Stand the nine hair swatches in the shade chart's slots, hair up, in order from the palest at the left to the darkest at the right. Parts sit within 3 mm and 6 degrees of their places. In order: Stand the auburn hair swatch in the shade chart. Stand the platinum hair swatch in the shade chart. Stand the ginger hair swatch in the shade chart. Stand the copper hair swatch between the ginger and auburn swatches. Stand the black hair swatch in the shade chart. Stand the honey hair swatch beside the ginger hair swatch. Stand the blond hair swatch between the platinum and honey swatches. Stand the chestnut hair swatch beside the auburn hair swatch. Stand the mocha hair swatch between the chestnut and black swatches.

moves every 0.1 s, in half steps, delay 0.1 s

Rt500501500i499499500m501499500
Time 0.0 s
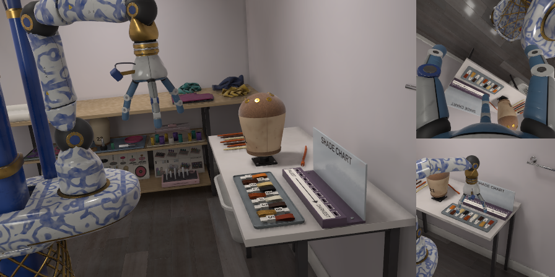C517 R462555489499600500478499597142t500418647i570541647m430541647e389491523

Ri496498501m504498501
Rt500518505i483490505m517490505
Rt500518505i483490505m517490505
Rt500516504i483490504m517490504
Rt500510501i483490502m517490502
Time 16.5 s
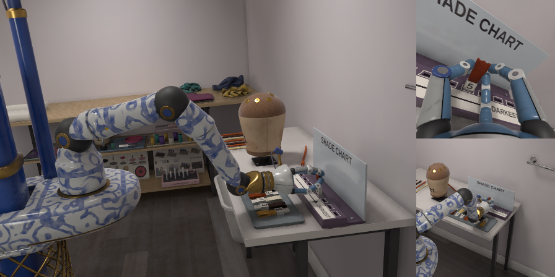C517 R575625531599505512512504401021t500470647i510507647m490507647e471553508

hold
hold
Rt500497499i499498500m500499500
Rt500498499i499497500m500498500
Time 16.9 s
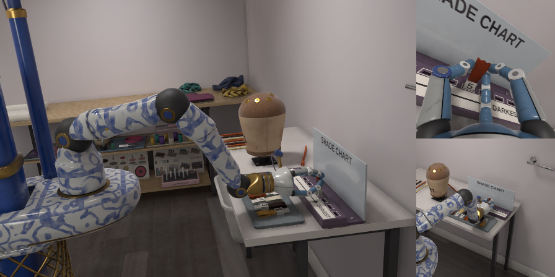C517 R575626531599505512512504401022t500467647i511507647m490506647e472554508

Rt500498499m499498500
Rt500497499i499497499m499498500
Rt500496500
Rt500495500i499500499m499500500
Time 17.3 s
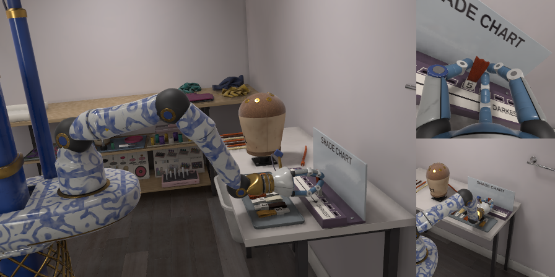C517 R575626531599505512512504401023t500464646i510504646m489504647e472554508

Rt500495501i500501500m500501500
Rt500498500i500502500
Rt500501500m501501500
hold
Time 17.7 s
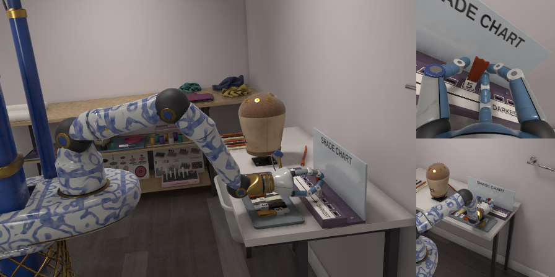C517 R575626531599505512512504401026t500461647i510505646m490506647e472554508

Rt500502500
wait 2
R497500497
R490500496
R476498493499500504500
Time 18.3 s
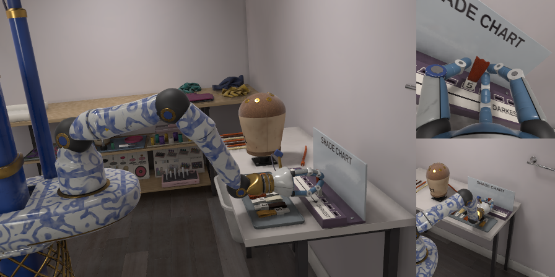C517 R574626531599505512512504401025t500462647i510506646m490506647e471553508

R463498495497498511500
R455496497496488530500
R452496500492478548500e453406482
R456494502488468558500e446412472
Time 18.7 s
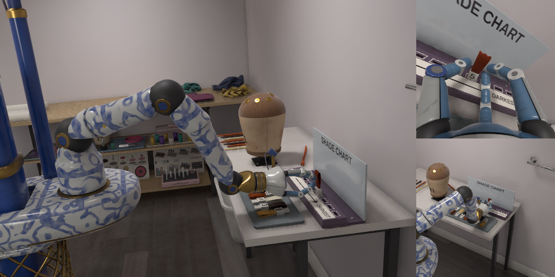C517 R564626530595526520519503402025t500462647i510506646m490506647e465540505

R465498502486464557500e447438459
R473500499483470548500e459468454
R477504500485478538500e467498439
R479508504485482535500
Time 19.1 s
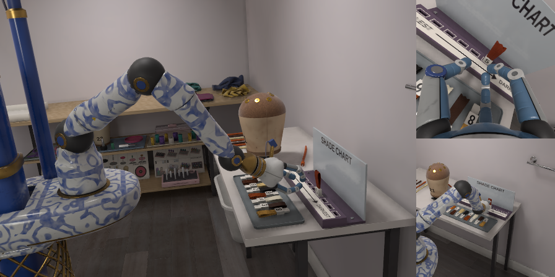C517 R557628532573559534539504408025t500462647i510506646m490506647e456531497

R482504502483488537500e471574387
R479498499479500544500e490556436
R469502509478512557500
R468510519479526564500
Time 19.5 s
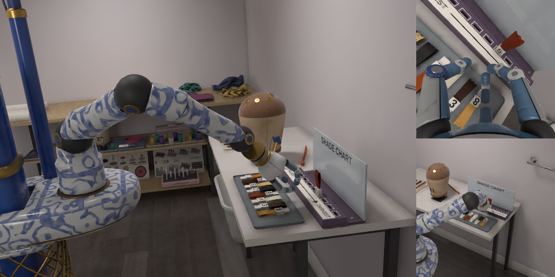C517 R552629532553580527540504409025t500462647i510506646m490506647e455540485

R473514519479536567500
R479518516482536567500
R485520516486530559500
R490522510490518544500
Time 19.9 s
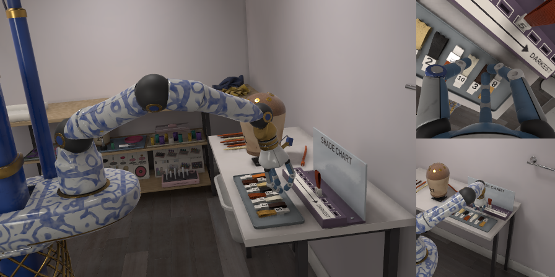C517 R545633535512599507515506401025t500462647i510506646m490506647e467547503

R494522509493508527500
R499514504497502511500
hold
hold
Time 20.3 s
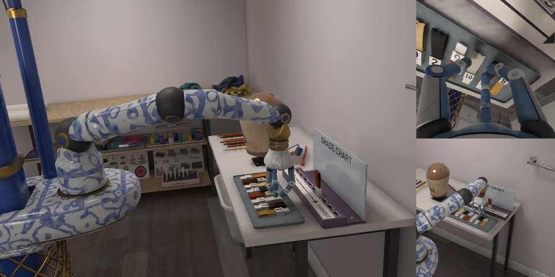C517 R544636536495600504509504401025t500462647i510506646m490506647e472553509

R496510504500498500500
R493522507500496500500
R496520504
R499512501
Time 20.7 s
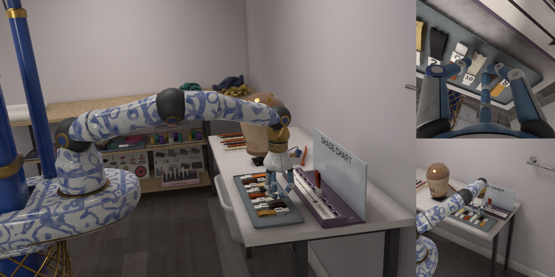C517 R543639537495600504511504401025t500462647i510506646m490506647e472554509

R500508500
R500508500
R500508500
R500508500
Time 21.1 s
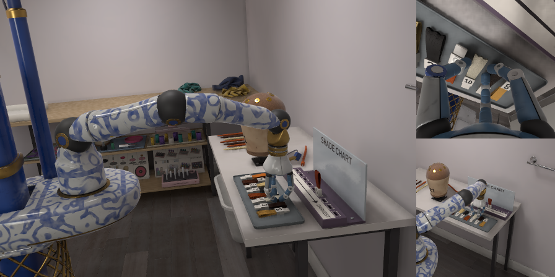C517 R543641537495600504511504401025t500462647i510506646m490506647e472555509

hold
hold
hold
Rt500502501
hold
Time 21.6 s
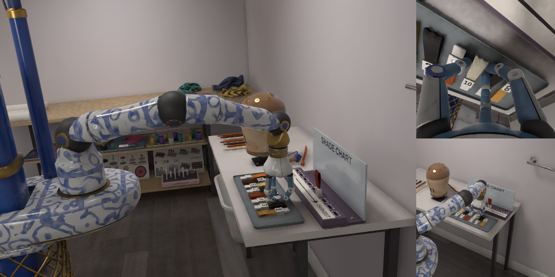C517 R543642537495600504511504401024t500463647i510506646m490506647e472556509

Rt500503500
Rt500504500
Rt500504500
Rt500504500
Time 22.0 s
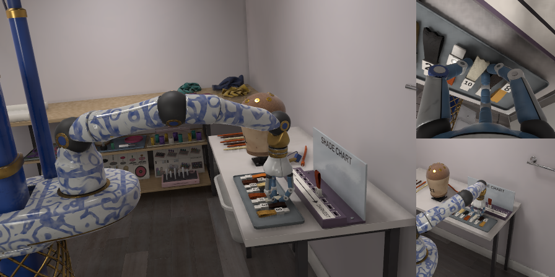C517 R543642537495600504511504401022t500466648i510506646m490506647e472556509

Rt500504500i501499501
Rt500505499
Rt500506499i500497500
Rt500506498m499499500
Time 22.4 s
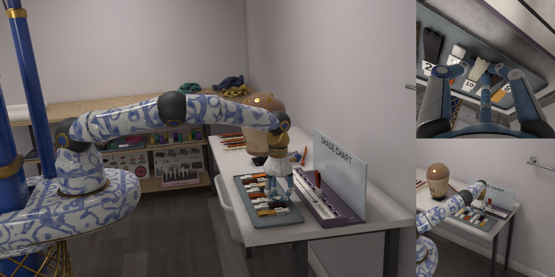C517 R543642537495600504511504401021t500468648i511507647m490506647e472556509

Rt500506498i499496498
Rt500506498m498498500
R500498500
R500482503500500497500
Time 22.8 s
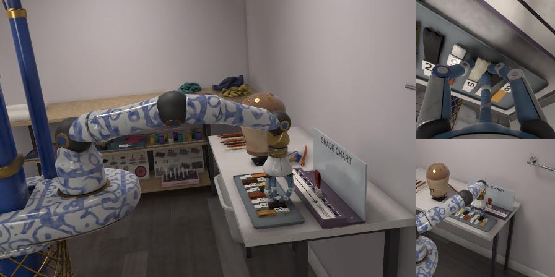C517 R543642537495600504511504401021t500469647i510507647m490507647e472556509

R500462508501500490500
R503446523503500469500
R506440540505500449500
R509442557509502436500
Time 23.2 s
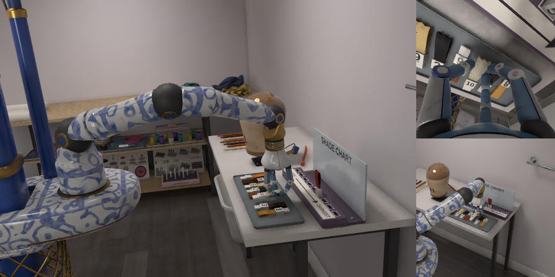C517 R544634540512599505511503401021t500469647i510507647m489507647e466541504

R513454564511500435500
R510468558510498448500
R509478548508498463500e478438571
R512482542505500469500e484452582
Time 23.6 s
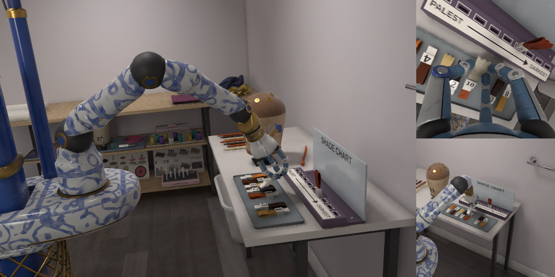C517 R548624554554584510512504401021t500469647i510507647m489507647e458524513

R509484540504500470500e490474555
R509488542504500467500e507506507
R519488552505500460500
R527486561507502453500
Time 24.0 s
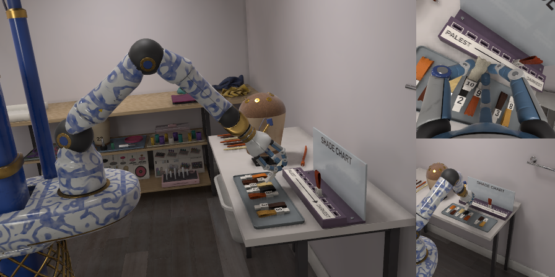C517 R551622563572568512513504401021t500469647i510507646m489506647e459524517

R532486568510502445500
R536488572509502436500
R543494568511502432500
R544502560511502432500
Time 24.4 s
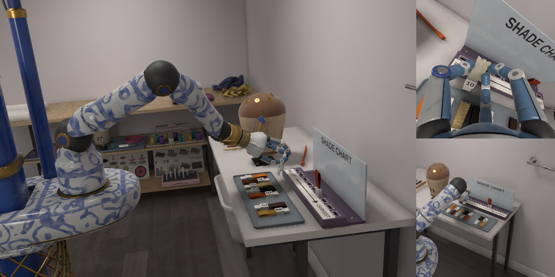C517 R559618577592536514514504401021t500469647i510507646m489506647e471545516

R541506544508502446500
R534506522503500469500
R521502507500500486500
hold
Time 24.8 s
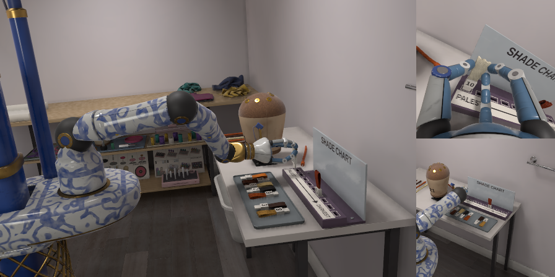C517 R568618585599505515514503401021t500469647i510507646m489506647e476560523

R503500500
hold
R501500499
hold
hold
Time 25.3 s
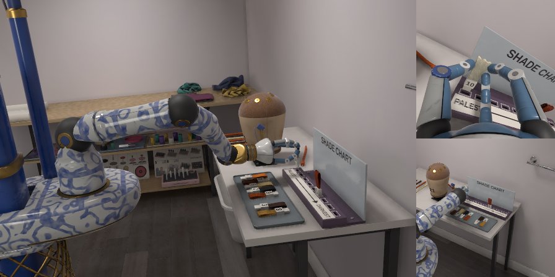C517 R568619585599504514514503401021t500469647i510507646m489506647e476561523

R500498497
hold
hold
R500502500
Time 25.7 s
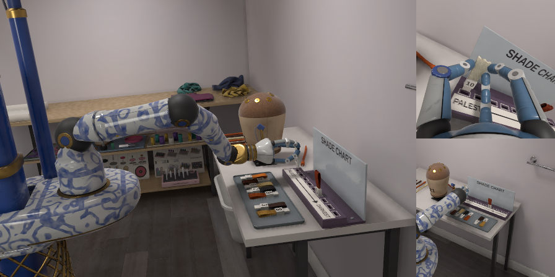C517 R568618584599504514514503401021t500469647i510507646m489506647e476561523

R500510500499500499500
R499516499497502497500
R499516499
R499514499
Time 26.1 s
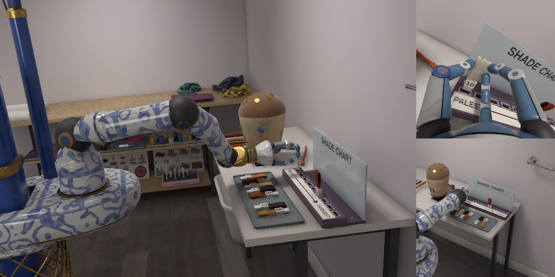C517 R568621584599503513513502401021t500469647i510507646m489506647e476563524

R500516500
R500518500
R500518500
R500516497
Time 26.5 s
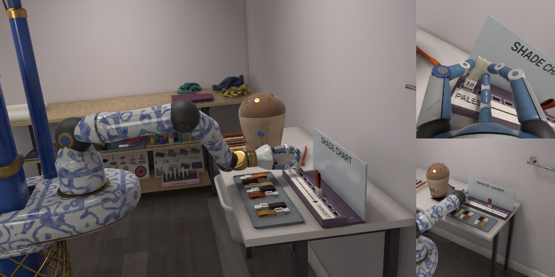C517 R568625584599503513513502401021t500469647i510507646m489506647e477566525

R500510497
hold
R500502500
hold
Rt500497500i500499500m501499500
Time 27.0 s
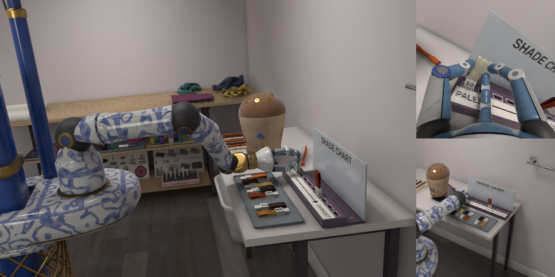C517 R568626584599503513513502401021t500469647i510507647m489506647e477567525

Rt500498499m502499500
Rt500498499
Rt500498499
Rt500497500m499500500
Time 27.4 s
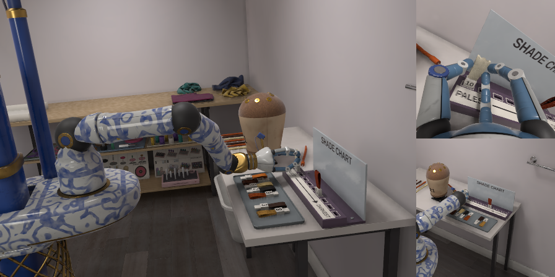C517 R568626584599503513513502401023t500465646i511506647m491505647e477567525

Rt500495500
hold
Rt500498500
hold
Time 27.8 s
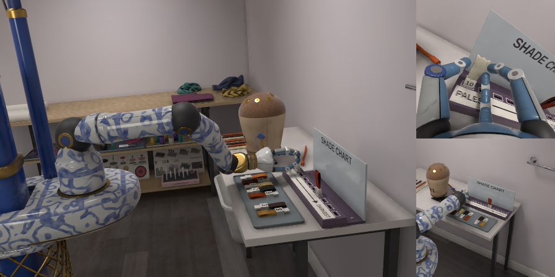C517 R568626584599503513513502401026t500462647i510506647m490506647e477567525

Rt500501500
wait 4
R499500501
hold
hold
hold
R497498497
R491498494
R477498495499500504500
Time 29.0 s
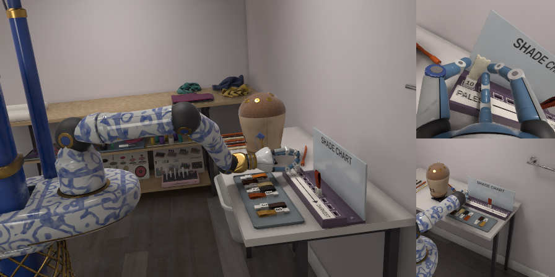C517 R567626584599503513513502401026t500462647i510506647m490506647e477566524

R465498496499500510500
R455496497497500531500
R449496498495498551500
R451496502495498562500
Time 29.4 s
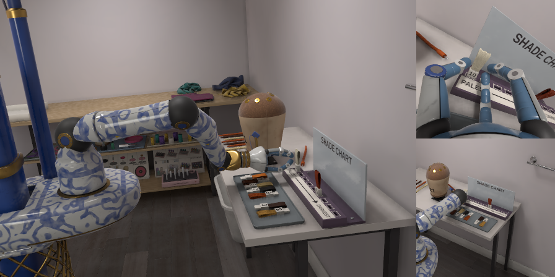C517 R559626583597520514513502401025t500462647i510506647m490506647e474554520

R456498505493500567500e465400499
R459500507493500569500e463408517
R460502509493500569500e465420533
R468502510496502566500e480456526
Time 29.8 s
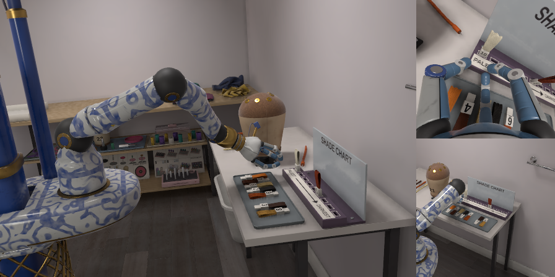C517 R547629584572568511512503401025t500462647i510506647m490506647e467535523

R473502513496502564500e501500507
R479508513495500565500e521540501
R479514513493500569500e535572512
R483518511493502569500
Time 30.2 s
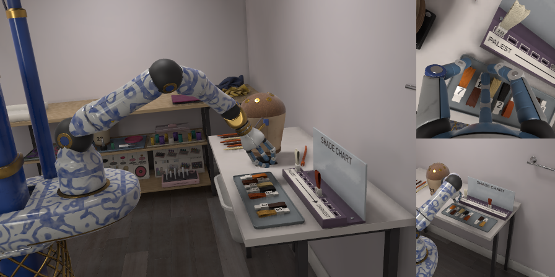C517 R541631586533594507509504400025t500462647i510506647m490506647e470541525

R487520510493502564500
R490524507495502548500
R493524504499500530500
R497516500500500514500
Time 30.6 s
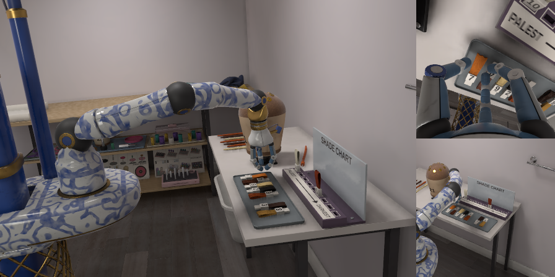C517 R538636587497600504507505400025t500462647i510506647m490506647e476558536

R500506500499500504500
hold
hold
R500508500
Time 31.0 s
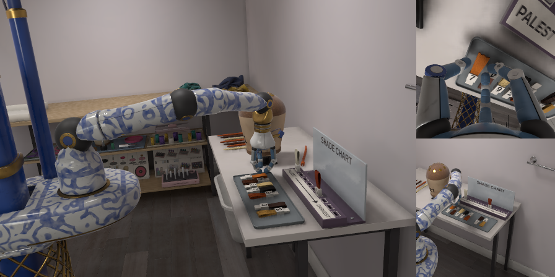C517 R538637587495600504507504400025t500462647i510506647m490506647e476559538

R500518500500498500500
R500518500
R500512500
R500508500
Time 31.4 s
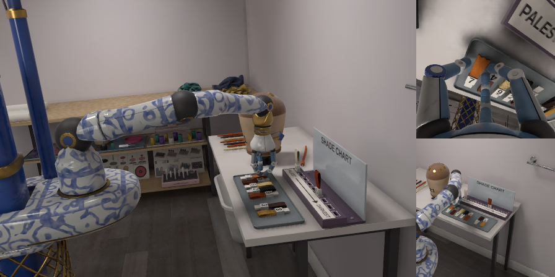C517 R538640588495600504508504400025t500462647i510506647m490506647e476561538

R501508499
R501508499
R500506500
R500504500
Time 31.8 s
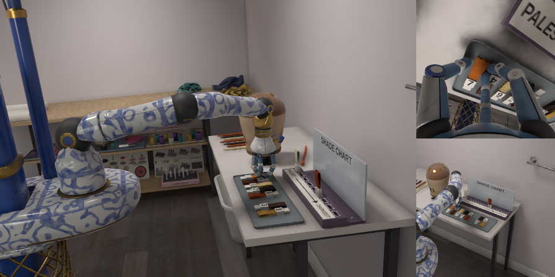C517 R538642587495600504508504400025t500462647i510506647m490506647e477562538

hold
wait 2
Rt500502501
hold
Rt500503501
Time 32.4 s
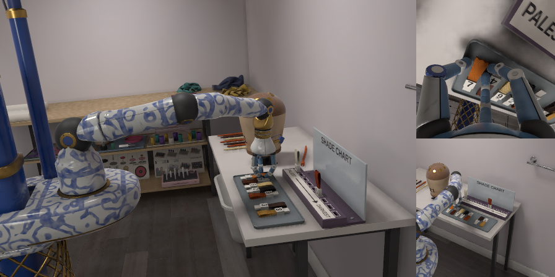C517 R538642587495600504508504400025t500463647i510506647m490506647e477562538

Rt500504500
Rt500504500
Rt500505500
Rt500505499
Rt500506499i500499500
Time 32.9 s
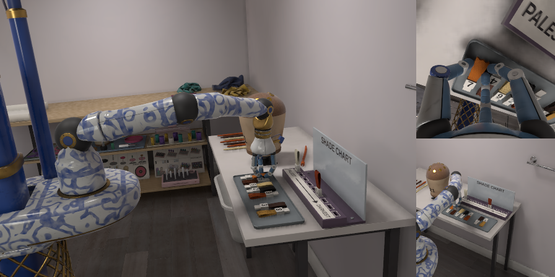C517 R538642587495600504508504400022t500468648i510507647m490506647e477562538

Rt500506498m501499499
Rt500506498
Rt500506498m501498499
Rm501496499
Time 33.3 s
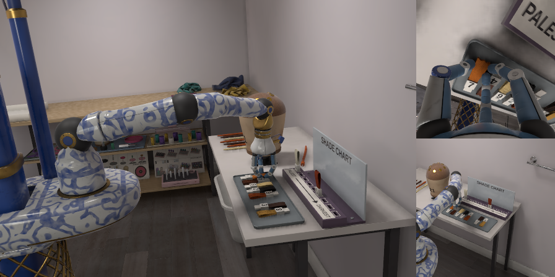C517 R538642587495600504508504400021t500470647i510507647m490507647e477562538

R500496500499500499500
R500482497500500497500
R503462494501500490500
R507446482504500470500
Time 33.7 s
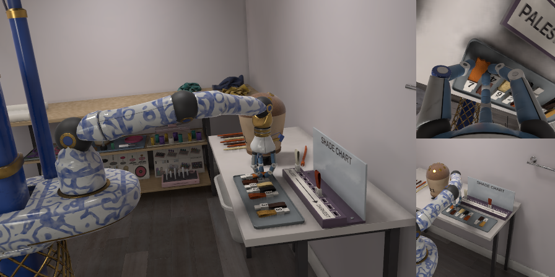C517 R539638587499600504508504400021t500470647i510507647m490507647e476558536

R514440466507500448500
R518444453509500436500
R522454449509500436500
R526464447508498441500
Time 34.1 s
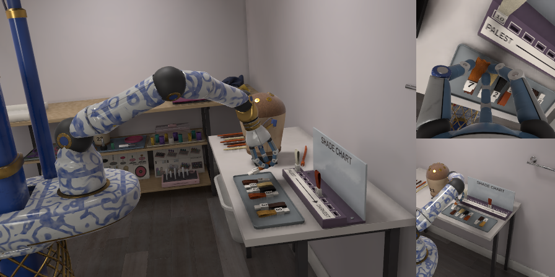C517 R545625576547588509509505401021t500470647i510507647m490507647e467535519

R529472450507498448500
R529478450505500452500
R529486450505500452500e494510452
R534488455505498452500e511550418
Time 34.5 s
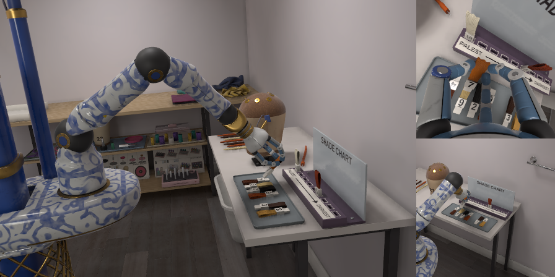C517 R551621567572568512512505401021t500470647i510508647m490507647e461528513

R542488452507500448500e518582405
R549490450508500438500
R555494453507502431500
R558500459508502429500
